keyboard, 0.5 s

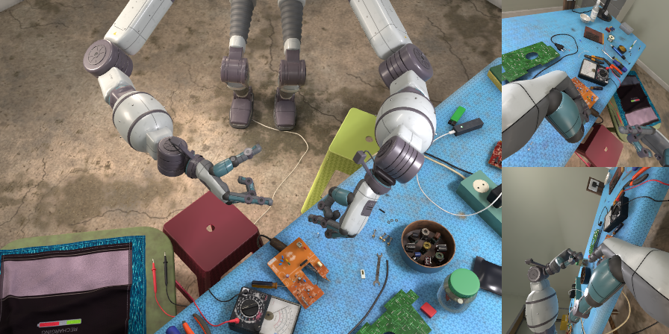R 28 1258 834, 97 -21 14, 19 26 -95, 85, tips 21 -14 152, 21 129 153, 9 54 93. L 159 1259 713, -71 64 29, -1 -43 90, 0, tips 30 -54 100, 26 -60 154, 8 -54 93. Camera 1397, 0 83 56, 100 0 0

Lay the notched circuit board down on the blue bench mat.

R> a5 f1 w6 i16 q5 l3 x1 L> a14 f9 s2 k9 e16 l9
